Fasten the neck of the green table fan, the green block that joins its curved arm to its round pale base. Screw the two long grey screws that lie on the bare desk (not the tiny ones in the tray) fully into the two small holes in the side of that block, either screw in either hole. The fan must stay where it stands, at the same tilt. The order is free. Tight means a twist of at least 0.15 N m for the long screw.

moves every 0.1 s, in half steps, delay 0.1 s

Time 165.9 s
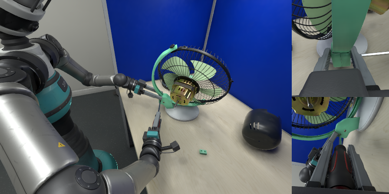C536 R515605362525504597524596490030e474553267 L519603399592535484483500401038e406596441

R497498499479496381500
R498498501479496381500
R498500501479496381500
R498500501480498383500
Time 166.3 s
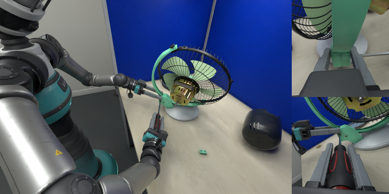C536 R515604362522500598590540480030e472557267 L519603399592535484483500401038e406596441

R500500500478498384500
R502502499477498382500e497502497
R502502499479500381500
R500502500479500381500
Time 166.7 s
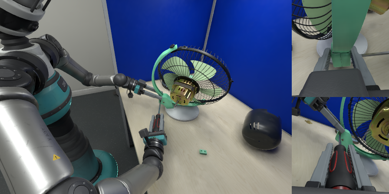C536 R514604362517500599587453485030e471559266 L519603399592535484483500401038e406596441

R503500501480500389500
R503500503489500431500
R504498505498502475500
R504498509500502496500
